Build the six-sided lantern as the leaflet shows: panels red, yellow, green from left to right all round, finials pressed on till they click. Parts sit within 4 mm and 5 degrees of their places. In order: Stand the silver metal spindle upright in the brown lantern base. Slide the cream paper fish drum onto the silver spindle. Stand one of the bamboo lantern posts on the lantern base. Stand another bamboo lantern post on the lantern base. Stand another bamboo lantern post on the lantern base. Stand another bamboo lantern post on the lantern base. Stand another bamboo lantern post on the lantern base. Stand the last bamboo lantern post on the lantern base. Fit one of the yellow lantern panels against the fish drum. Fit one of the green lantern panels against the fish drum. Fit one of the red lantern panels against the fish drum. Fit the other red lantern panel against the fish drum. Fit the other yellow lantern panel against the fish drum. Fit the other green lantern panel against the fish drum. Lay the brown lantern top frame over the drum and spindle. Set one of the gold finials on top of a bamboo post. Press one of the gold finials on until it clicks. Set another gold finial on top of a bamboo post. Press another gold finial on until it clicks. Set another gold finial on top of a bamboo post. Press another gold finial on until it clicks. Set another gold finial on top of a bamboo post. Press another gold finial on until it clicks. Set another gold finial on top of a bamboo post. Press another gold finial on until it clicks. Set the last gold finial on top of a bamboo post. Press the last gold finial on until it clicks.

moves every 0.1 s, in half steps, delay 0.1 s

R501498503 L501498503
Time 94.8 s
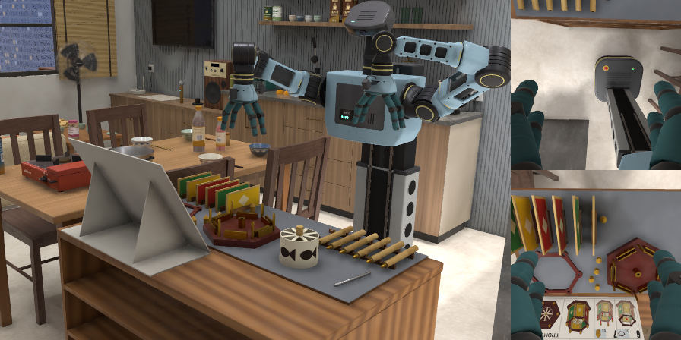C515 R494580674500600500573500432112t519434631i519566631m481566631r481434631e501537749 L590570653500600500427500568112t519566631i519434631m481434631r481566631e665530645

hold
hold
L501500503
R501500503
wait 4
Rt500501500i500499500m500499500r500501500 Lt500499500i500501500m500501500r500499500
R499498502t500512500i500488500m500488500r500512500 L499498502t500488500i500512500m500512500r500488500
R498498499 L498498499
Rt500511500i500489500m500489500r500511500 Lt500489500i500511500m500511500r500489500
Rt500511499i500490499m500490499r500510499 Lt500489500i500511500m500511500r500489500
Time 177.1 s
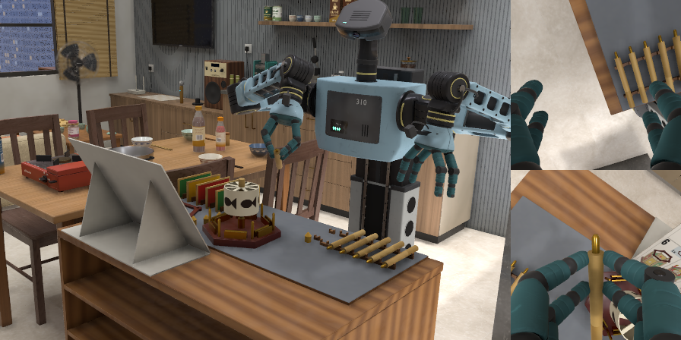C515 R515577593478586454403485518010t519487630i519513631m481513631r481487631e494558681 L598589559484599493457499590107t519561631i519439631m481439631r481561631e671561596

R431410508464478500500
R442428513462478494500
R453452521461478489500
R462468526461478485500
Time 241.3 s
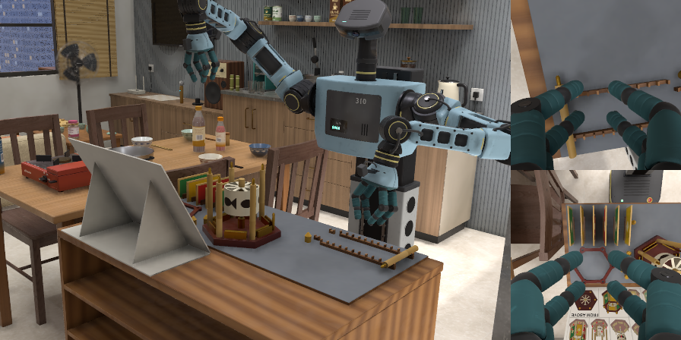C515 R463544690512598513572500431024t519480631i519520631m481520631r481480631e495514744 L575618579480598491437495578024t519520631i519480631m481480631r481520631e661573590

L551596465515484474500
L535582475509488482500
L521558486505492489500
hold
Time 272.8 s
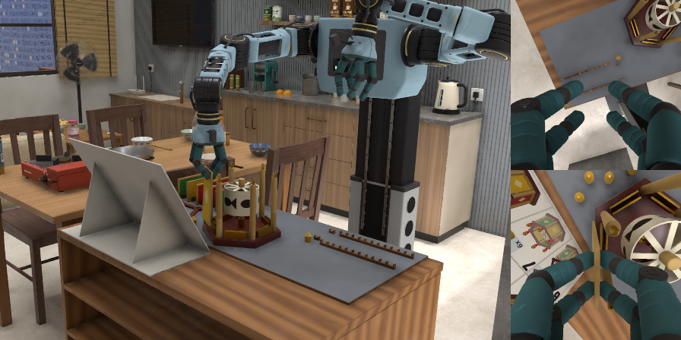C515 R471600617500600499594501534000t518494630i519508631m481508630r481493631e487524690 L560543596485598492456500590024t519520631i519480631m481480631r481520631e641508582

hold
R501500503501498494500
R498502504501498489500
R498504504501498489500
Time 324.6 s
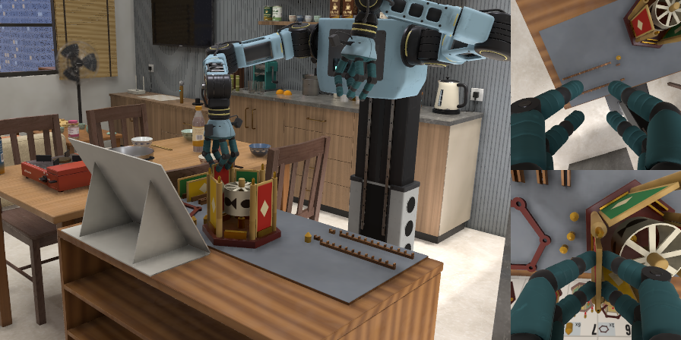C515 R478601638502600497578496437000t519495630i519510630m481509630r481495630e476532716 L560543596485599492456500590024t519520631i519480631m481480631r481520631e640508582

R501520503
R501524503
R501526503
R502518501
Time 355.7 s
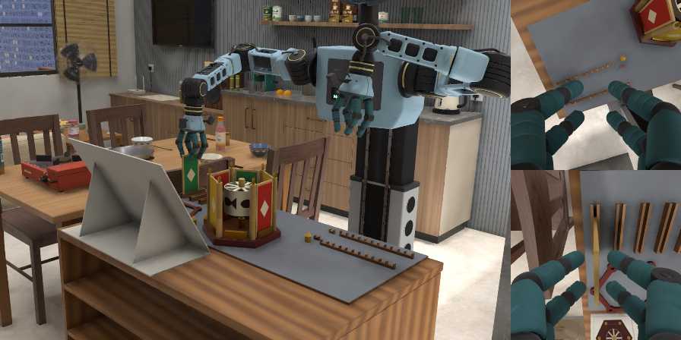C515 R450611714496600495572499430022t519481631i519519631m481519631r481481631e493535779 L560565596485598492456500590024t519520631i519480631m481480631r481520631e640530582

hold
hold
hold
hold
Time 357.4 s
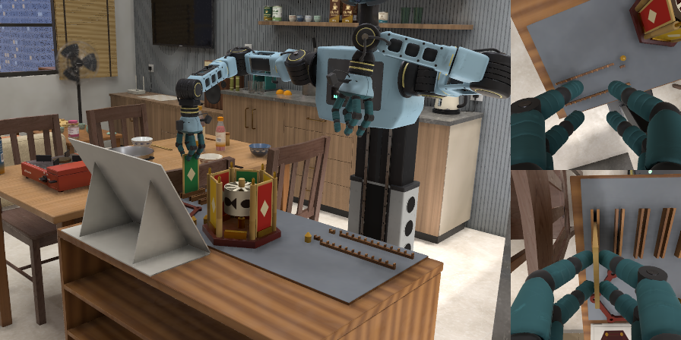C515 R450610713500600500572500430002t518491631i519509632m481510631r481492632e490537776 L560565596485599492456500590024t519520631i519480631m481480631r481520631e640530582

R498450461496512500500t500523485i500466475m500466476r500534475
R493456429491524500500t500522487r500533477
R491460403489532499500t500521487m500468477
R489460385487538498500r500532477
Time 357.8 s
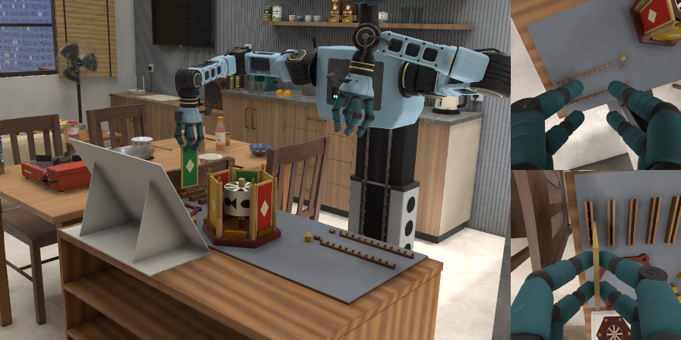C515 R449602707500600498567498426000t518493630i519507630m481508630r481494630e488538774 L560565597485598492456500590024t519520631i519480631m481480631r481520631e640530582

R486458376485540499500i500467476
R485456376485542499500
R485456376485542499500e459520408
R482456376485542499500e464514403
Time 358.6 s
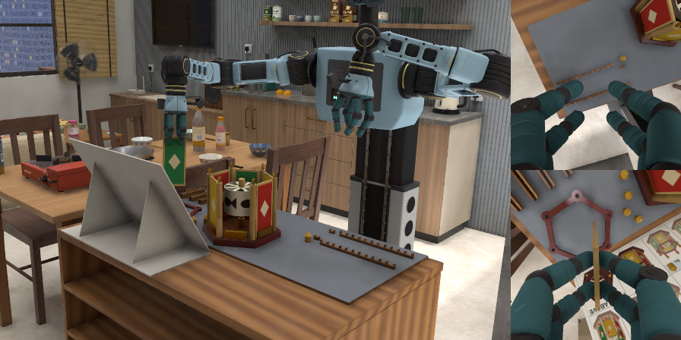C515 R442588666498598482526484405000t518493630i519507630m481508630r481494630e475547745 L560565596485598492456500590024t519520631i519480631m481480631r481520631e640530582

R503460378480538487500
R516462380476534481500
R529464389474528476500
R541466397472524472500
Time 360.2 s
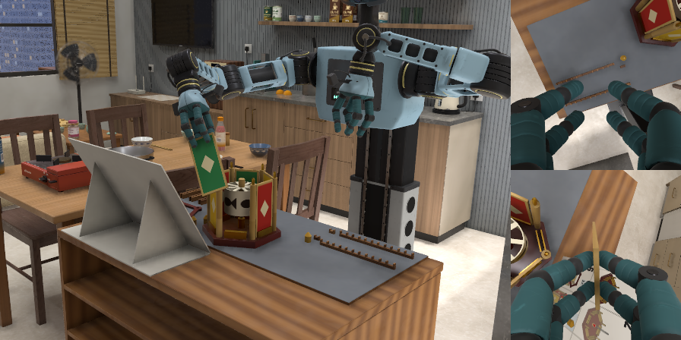C515 R470577600526583450466459415000t518493630i519507630m481508630r481494630e482549698 L560565596485599492456500590024t519520631i519480631m481480631r481520631e641530582

R555570490539492524500
R554566491539492524500
R551560492539492524500
R551554492539492524500
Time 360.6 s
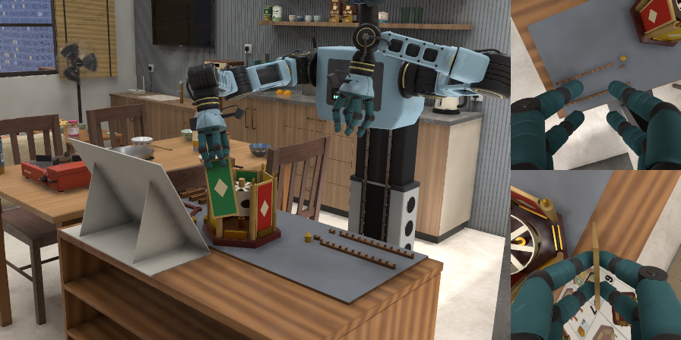C515 R479590598516595471475476406000t518493630i519507630m481508630r481494630e489548688 L560565596485599492456500590024t519520631i519480631m481480631r481520631e641530582

R547546497536492523500
R543536504532494521500t500520488
R534524517524496514500
R524514532515498510500
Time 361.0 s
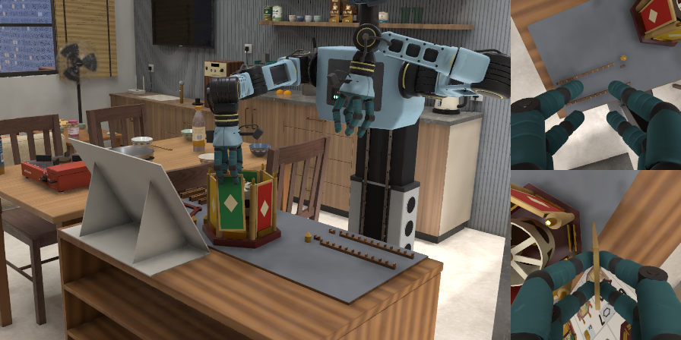C515 R487599596504600493481494402000t518493630i519507630m481508630r481494630e500546676 L560565596485599492456500590024t519520631i519480631m481480631r481520631e641530582

R513508536
R506502528
hold
hold
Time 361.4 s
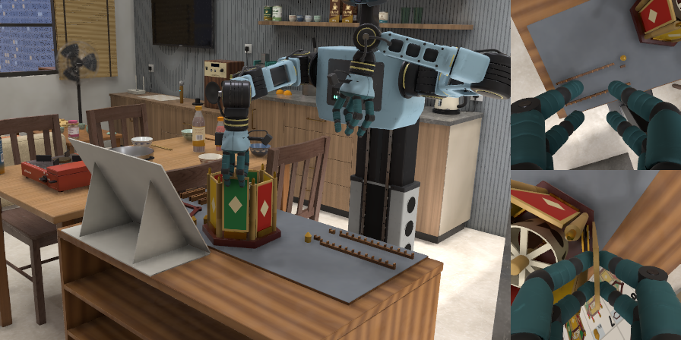C515 R490601601499600500482499402000t518493630i519507630m481508630r481494630e498548678 L560565596485598492456500590024t519520631i519480631m481480631r481520631e640530582

hold
hold
hold
hold
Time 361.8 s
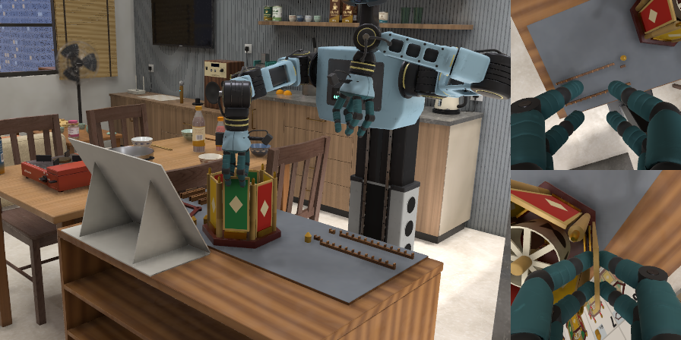C515 R491601601500600500482500402000t518493630i519507630m481508630r481494630e498548678 L560565596484598492456500590024t519520631i519480631m481480631r481520631e641530582

R498500508
R497500510
hold
hold
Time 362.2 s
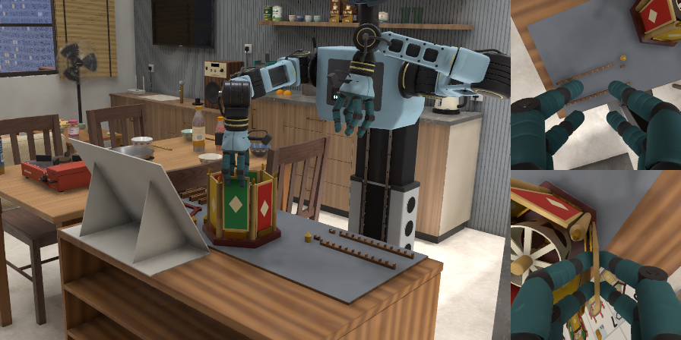C515 R490601602500600500482500402000t518493630i519507630m481508630r481494630e498548678 L560565596485598492456500590024t519520631i519480631m481480631r481520631e641530582

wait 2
R498496504497502501500
R497496505495502502500
hold
R499498506
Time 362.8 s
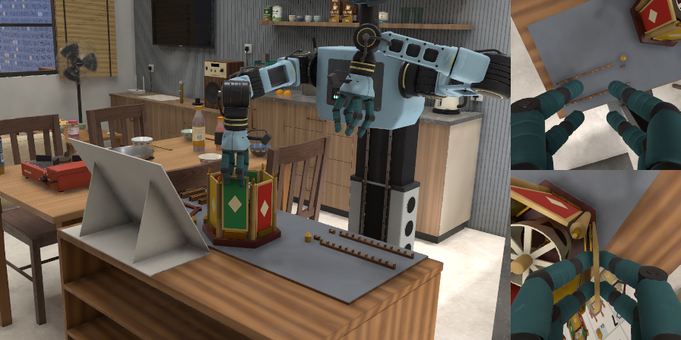C515 R490601602499600499482499402000t518493630i519507630m481508630r481494630e497548679 L560565596484598492456500590024t519520631i519480631m481480631r481520631e641530582

R500498513
R503498520
R504498527t500520489i500467475m500467476e478500520
R504498527
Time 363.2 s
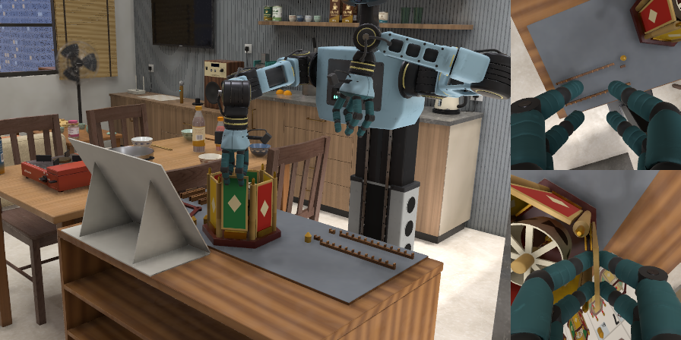C515 R490600603499600498481497402000t518493630i519507630m481508630r481494630e495549681 L560565596484598492456500590024t519520631i519480631m481480631r481520631e641530582

R503498521
hold
R501504507
R501510503
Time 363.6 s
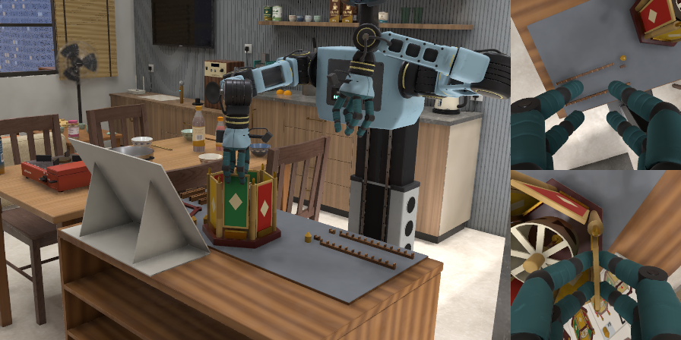C515 R490600606499600497482497402000t518493630i519507630m481508630r481494630e492549685 L560565596485598492456500590024t519520631i519480631m481480631r481520631e641530582

R501516503
R501520503
R500524504
R500528504
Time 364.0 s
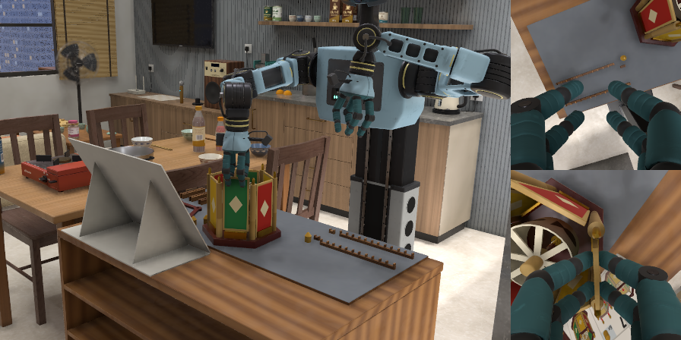C515 R490603606499600498481498402000t518493630i519507630m481508630r481494630e492550685 L560565596485598492456500590024t519520631i519480631m481480631r481520631e641530582

hold
R501510503
hold
hold
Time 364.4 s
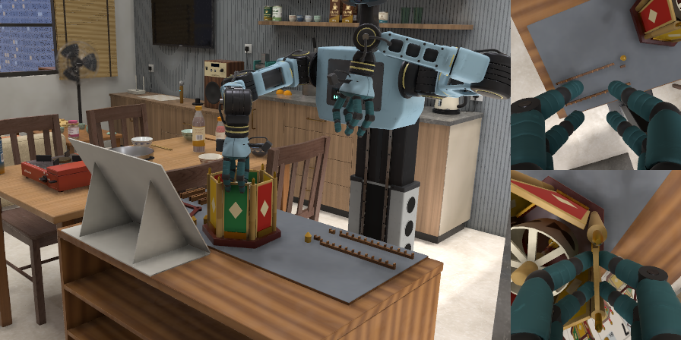C515 R490606606499600498481498402000t518493630i519507630m481508630r481494630e492552685 L560565596485598492456500590024t519520631i519480631m481480631r481520631e641530582

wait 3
R501500503
hold
hold
R501502503t500510495i500481490m500482490r500518490
Rt500501500i500501500m500499500r500499500
R501502503t500498500i500502500m500502500r500498500
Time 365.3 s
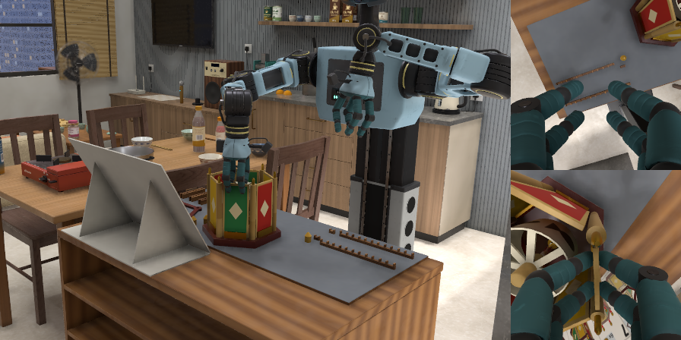C515 R490607606499600498481498402000t518492630i519508630m481508630r481493630e492552685 L560565596485598492456500590024t519520631i519480631m481480631r481520631e641530582

Rt500496500i500504500m500504500r500496500
Rt500490500i500510500m500510500r500489500
R501496503t500488500i500511500m500511500r500488500
R501480503t500492500i500508500m500507500r500491500
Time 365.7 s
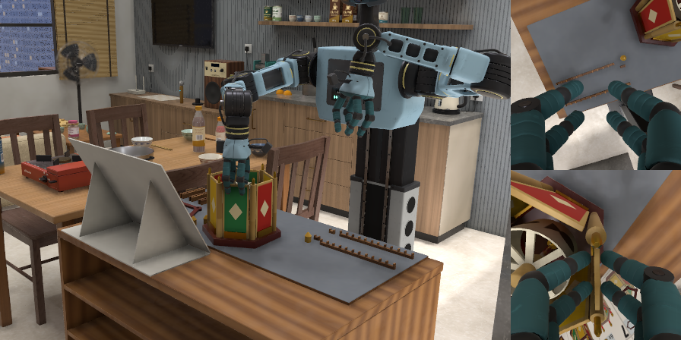C515 R490607606499600498481498402013t518485630i519515631m481515631r481486631e492552684 L560565596485598492456500590024t519520631i519480631m481480631r481520631e641530582

R500460504t500497500i500503500m500503500r500496500
R500438509498502499500t500500501
R499426520499504497500
R498432548499510493500
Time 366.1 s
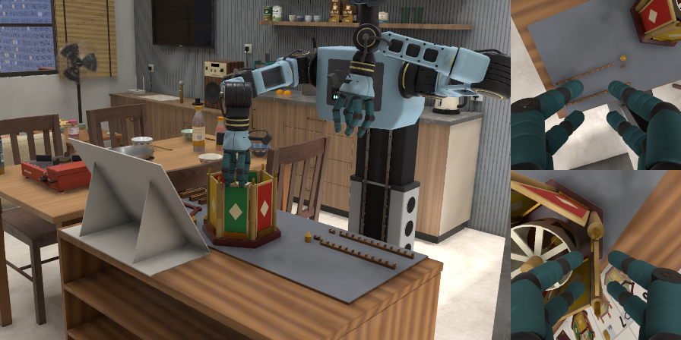C515 R490600606499600497481497402024t518480631i519520631m481520631r481480631e492550685 L560565596485598492456500590024t519520631i519480631m481480631r481520631e641530582

R498446580501514489500
R495458607501520485500e438502596
R494464627501524480500
R495464634500526478500
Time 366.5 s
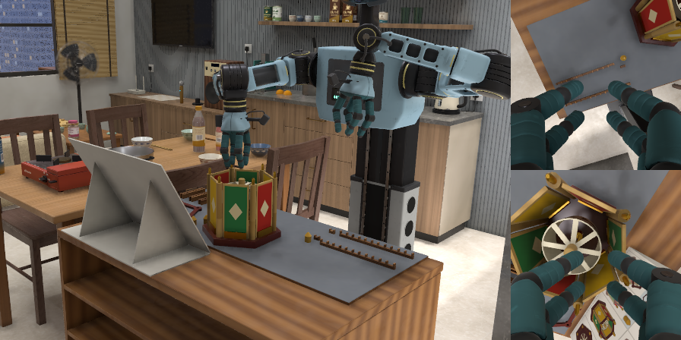C515 R490591619505600496472497404023t518480631i519520631m481520631r481480631e484549695 L560565596484598492456500590024t519520631i519480631m481480631r481520631e641530582

R495464639501526476500
R496464637503526477500
R494466636503526477500
R487472637504526479500
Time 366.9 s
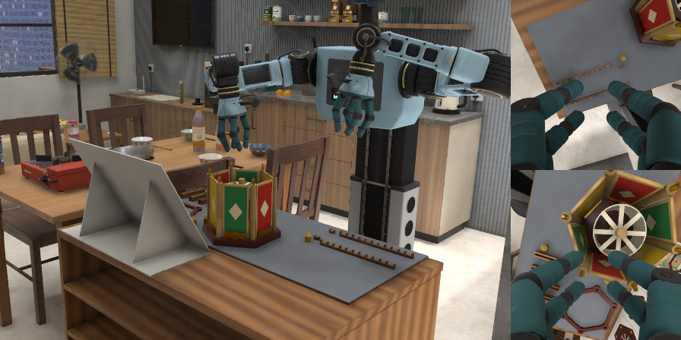C515 R490585642516598493458501409023t518480631i519520631m481520631r481480631e475550717 L560565596484598492456500590024t519520631i519480631m481480631r481520631e641530582

R479484635503528481500
R466510629505526487500
R455538616505524491500
R444566597507520499500
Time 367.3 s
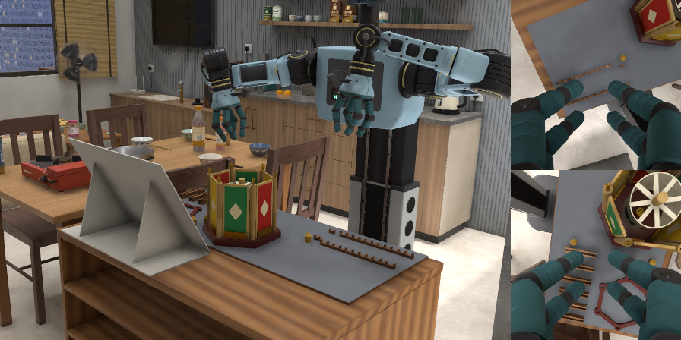C515 R486583663524597490444505417023t518480631i519520631m481520631r481480631e475550740 L560565596484598492456500590024t519520631i519480631m481480631r481520631e641530582

R439584577507516504500
R435598557509512509500
R434606543509510513500
R433612531509506518500
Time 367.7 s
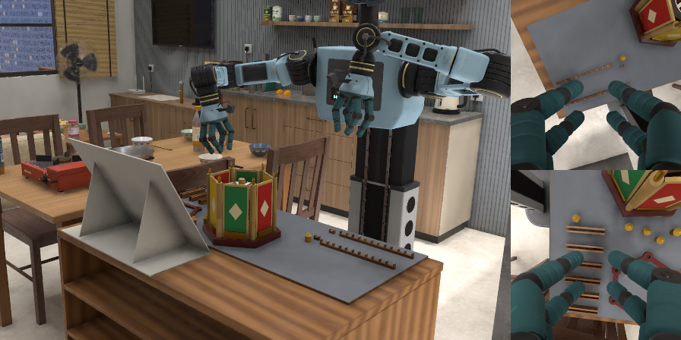C515 R475598676521597492437507423023t518480631i519520631m481520631r481480631e478549755 L560565596485598492456500590024t519520631i519480631m481480631r481520631e641530582

R434614525508504520500e502516496
R435614523508504520500
R434614520506504519500
R434610520506504519500
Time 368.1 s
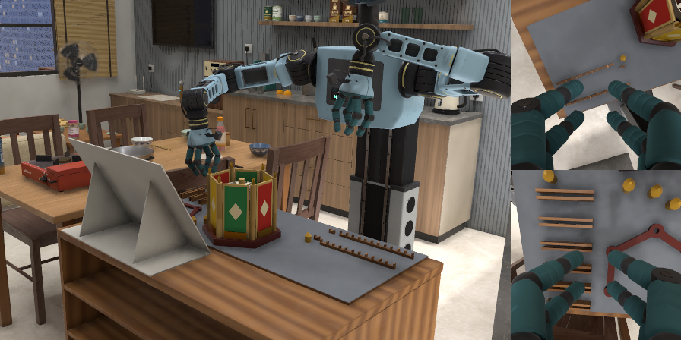C515 R463617680512599496434505425023t518480631i519520631m481520631r481480631e479552755 L560565596485598492456500590024t519520631i519480631m481480631r481520631e640530582

R438604520506504519500
R449586517505502516500
R463562511504502513500
R479536505
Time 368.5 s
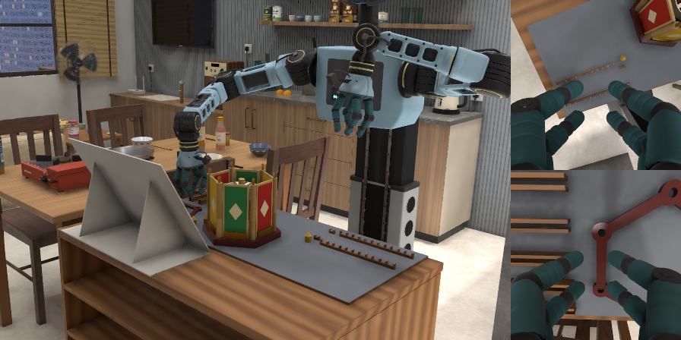C515 R453634684504600500432502427023t518480631i519520631m481520631r481480631e479557752 L560565596485598492456500590024t519520631i519480631m481480631r481520631e641530582

R492516503
hold
hold
R502498501499500502500
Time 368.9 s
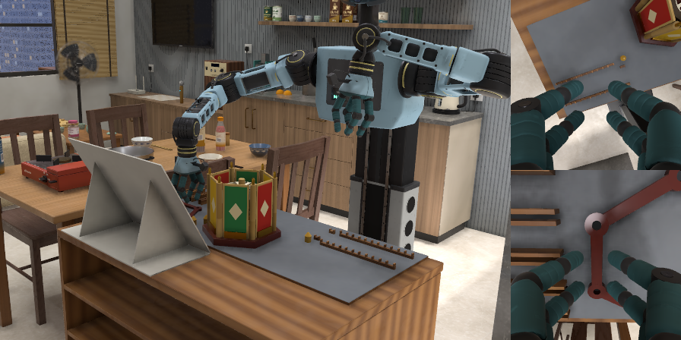C515 R451638684501600501432501427023t518480631i519520631m481520631r481480631e479559751 L560565596485598492456500590024t519520631i519480631m481480631r481520631e641530582

hold
hold
R503510499
R504520497497500501500
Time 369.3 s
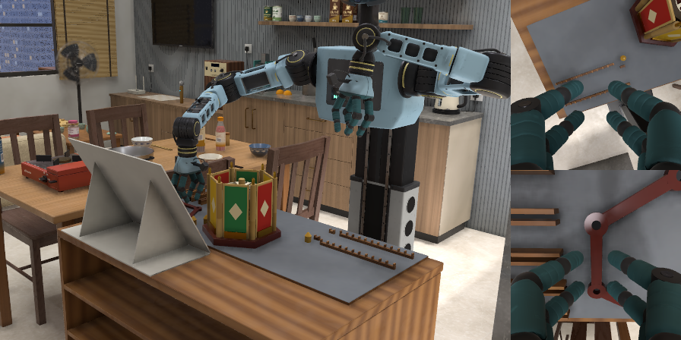C515 R450638684500600500432500427023t518480631i519520631m481520631r481480631e479559751 L560565596485599492456500590024t519520631i519480631m481480631r481520631e641530582

R504528497
R503526499
R503518499
hold
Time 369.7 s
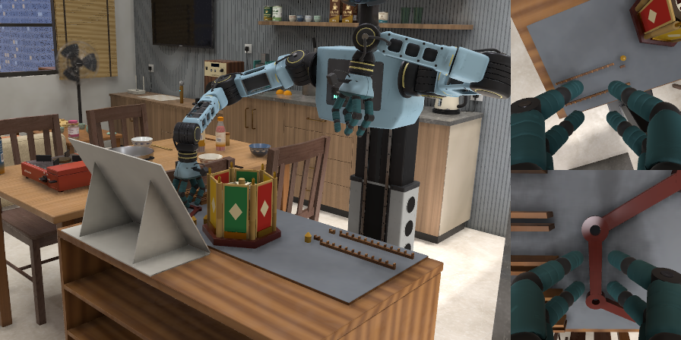C515 R451642683500600500432500427023t518480631i519520631m481520631r481480631e480560750 L560565596485599492456500590024t519520631i519480631m481480631r481520631e640530582

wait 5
R503500499t500499500
hold
hold
hold
R503502499t500505500i500495500m500496500r500504500
R502504501
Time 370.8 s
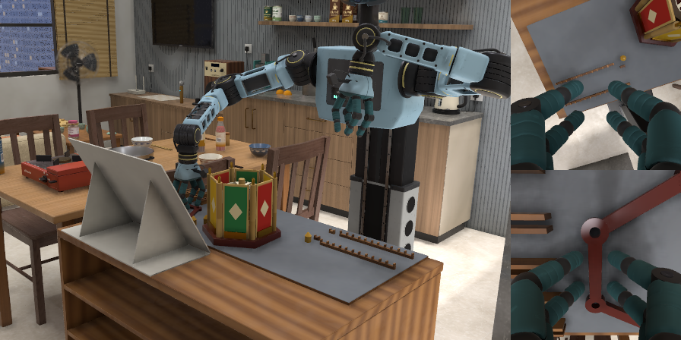C515 R451643683500600499432500427023t518480631i519520631m481520631r481480631e480561750 L560565596485599492456500590024t519520631i519480631m481480631r481520631e640530582

Rr500504500
Rt500506499i500495500m500496500r500504500
Ri500495500r500504500
R499504497t500506500i500501500m500496501r500504501
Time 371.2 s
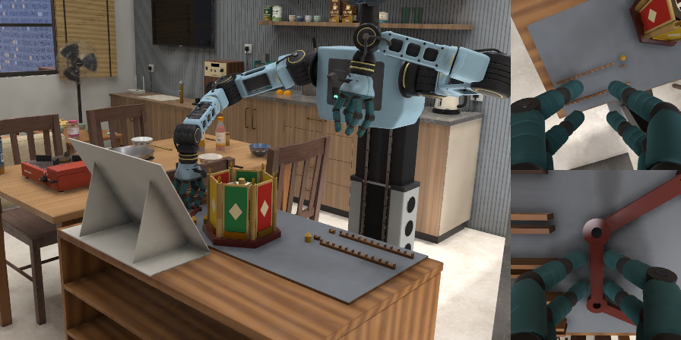C515 R451643684500600500432500427016t518482631i519515631m481515631r481485631e480561749 L560565597484598492456500590024t519520631i519480631m481480631r481520631e640530582

Ri500502500m500496501r500504501
Rt501500500m500496500r500499500
Rt500505498i500491497m500493497r500508497
Rt500515493i500477490m500479489r500522489
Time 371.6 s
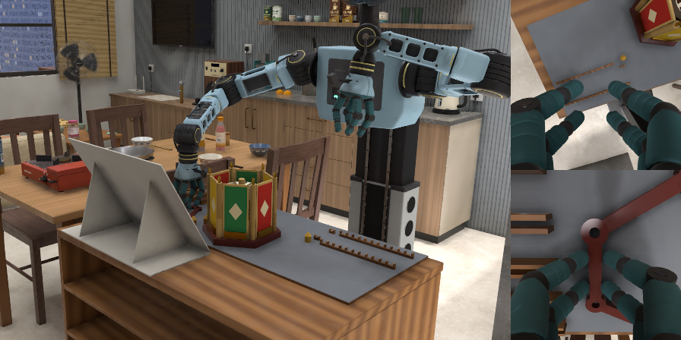C515 R451643683500600500432500427014t519485632i519515631m481513632r481485632e480561749 L560565596485598492456500590024t519520631i519480631m481480631r481520631e640530582

Rt500523488i500466480m500469480r500534479
Rt500524487i500467479m500467478r500535478
R502498501i500469480m500469480
R501496503t500517491i500476484m500476484r500526483
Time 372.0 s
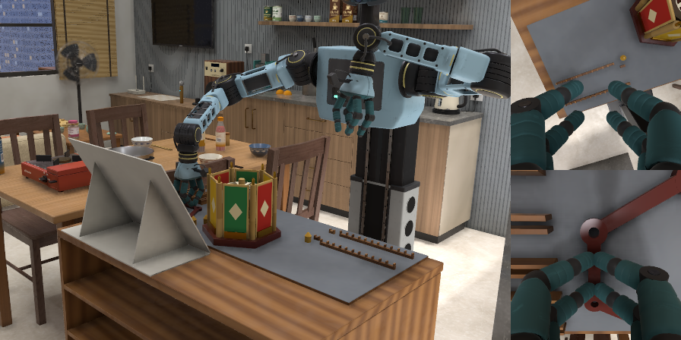C515 R451642683500600499432499427000t518492628i519505628m481505628r481492628e480561749 L560565596484598492456500590024t519520631i519480631m481480631r481520631e640530582

R501484503i500475483m500475483r500528482
R501470503t500518490i500474482m500474482r500528481
R504462502
R504466500
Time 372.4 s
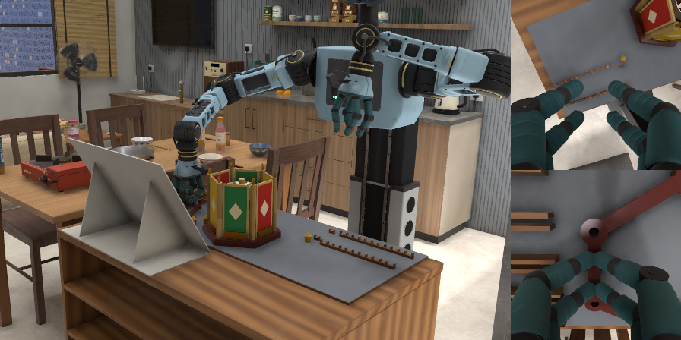C515 R451639683500600499432500427000t518492628i519505628m481505628r481493628e480560750 L560565596485599492456500590024t519520631i519480631m481480631r481520631e640530582

R503478499
R502488501
hold
hold
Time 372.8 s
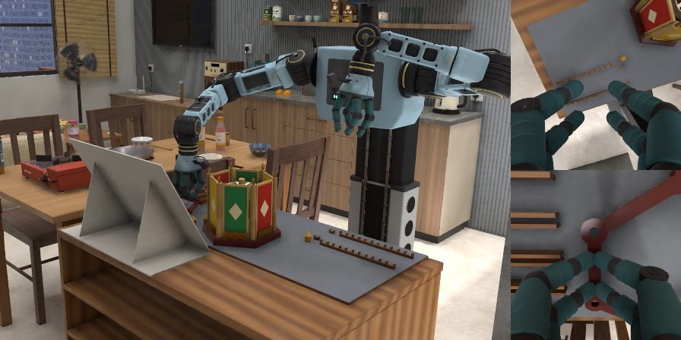C515 R451636683500600499432499427000t518492628i519505628m481506628r481492628e479559751 L560565596485599492456500590024t519520631i519480631m481480631r481520631e640530582

hold
R502486501
R502474501
R504458500
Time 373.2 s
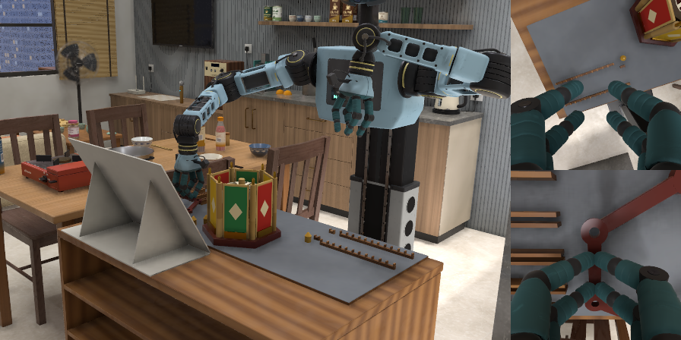C515 R451635683500600499432499427000t518492628i519505628m481506628r481492628e479558751 L560565596485599492456500590024t519520631i519480631m481480631r481520631e640530582

R508446497499502497500
R522426491494506490500
R539406481488510483500
R555394472481514475500
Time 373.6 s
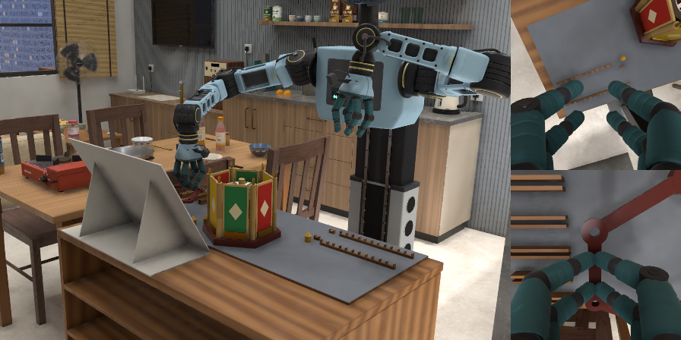C515 R453625682503600497430500428000t518492628i519506629m481506629r481492628e479556753 L560565596485599492456500590024t519520631i519480631m481480631r481520631e641530582

R566390464479516471500
R569388461478516469500e499474511
R568386458479516467500e498474508
R564384458479516467500
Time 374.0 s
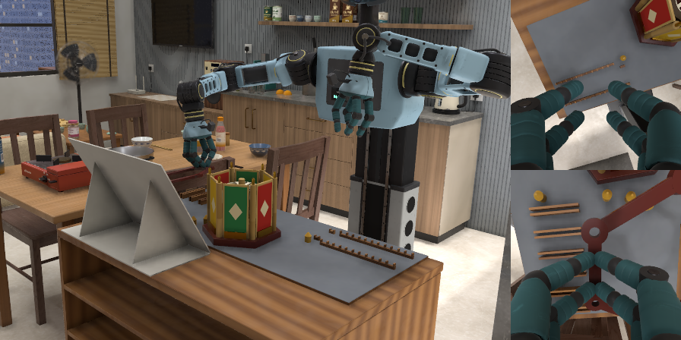C515 R463607676517597485424503435000t518492628i519506629m481506629r481493628e479551757 L560565596485599492456500590024t519520631i519480631m481480631r481520631e640530582

R562384457478516469500
R563388451479518471500
R567396444482518478500
R570422428492520489500
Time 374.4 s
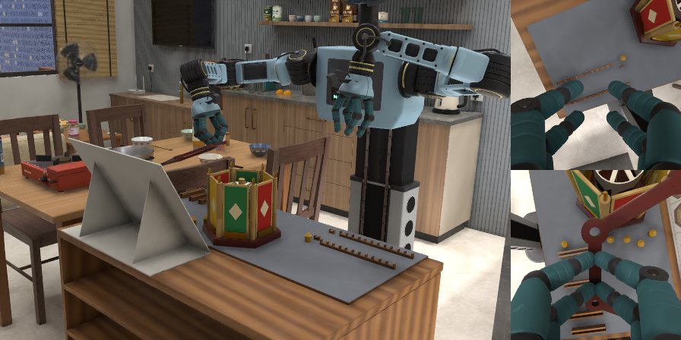C515 R474588668531591471419508442000t518492628i519506629m481506629r481493628e479547757 L560565596485599492456500590024t519520631i519480631m481480631r481520631e640530582

R576450413502522501500
R578484400512522513500
R578504394518522522500e477510372
R580514395523522530500
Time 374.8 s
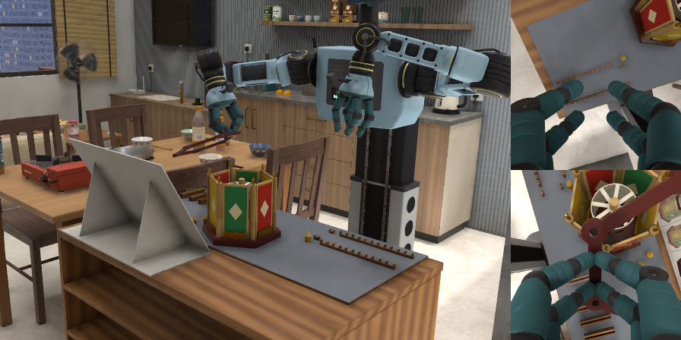C515 R486580653526592469412509453000t518492628i519506629m481506629r481493628e476549746 L560565596485599492456500590024t519520631i519480631m481480631r481520631e640530582

R581516398524522532500
R583514403525522535500
R582516414524520532500
R580526440526514524500
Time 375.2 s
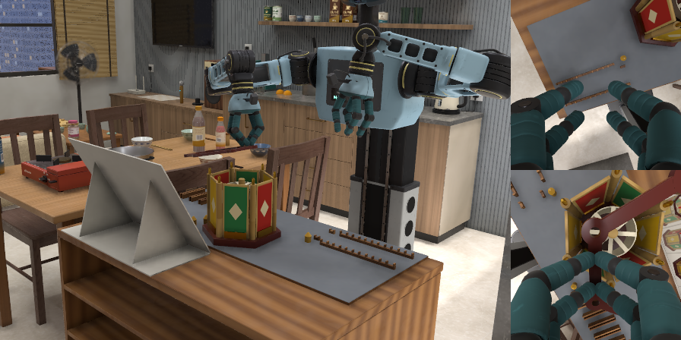C515 R498583636506598482406499465000t518492628i519506629m481506629r481493628e475549720 L560565596485599492456500590024t519520631i519480631m481480631r481520631e640530582

R576540469527506514500
R560546497523500503500
R543542513517496497500
R523526516509496496500
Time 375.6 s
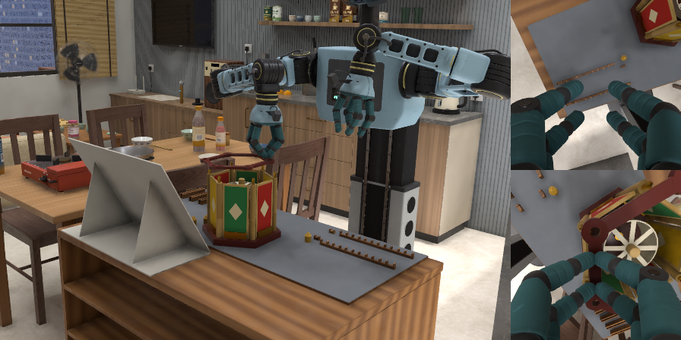C515 R510590630498600497405497468000t518493628i519506629m481506629r481492628e480549701 L560565596485598492456500590024t519520631i519480631m481480631r481520631e640530582

R512512513
hold
hold
hold
